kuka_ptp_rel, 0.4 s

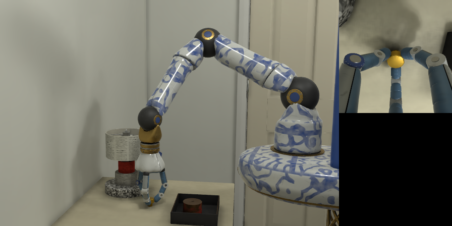R joints 12 57 42 106 -58 41 -91, 485 156 24, 0 0 -100, -91 42 0, 22, tips 0 -17 147, 16 9 146, -19 12 147. Torso joints 567. Base. Camera -10 1356 489, 33 -93 -15, -94 -34 0

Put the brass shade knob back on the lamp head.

PTP_REL {A1 0.47, A2 -0.84, A3 0.75, A4 0.24, A5 0.75, A6 0.68, A7 -0.49}
GRIP(7.4)
